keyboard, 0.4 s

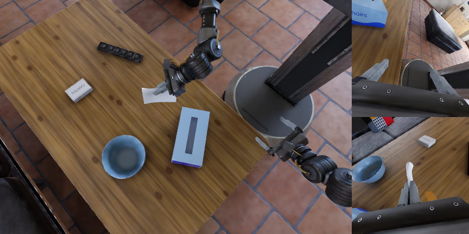R -65 709 360, -75 64 -17, -22 0 98, 2. L 390 740 209, -34 55 76, 72 -37 59, 110. Camera 1308, 2 94 33, 100 -2 0

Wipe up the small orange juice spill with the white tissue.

R> a8 f19 w14 x1
